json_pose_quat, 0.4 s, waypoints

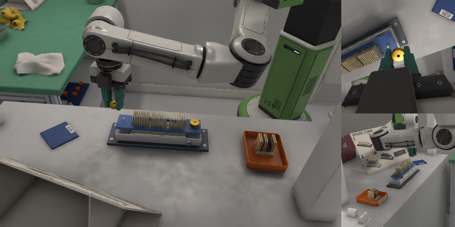R 839 60 122, 1 0 -100, 66 -75 0, 25. Base. Camera 1036 653 608, -42 -64 -65, -85 52 4
{"arm": {"position": [0.839, 0.060, 0.122], "rotation": [0.001, -0.935, -0.355, -0.004], "gripper": 0.025}, "base": [0.000, 0.000, 0.000]}

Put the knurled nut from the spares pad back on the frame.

{"arm": {"position": [0.822, 0.080, 0.112], "rotation": [-0.001, -0.843, -0.537, -0.001], "gripper": 0.000}}
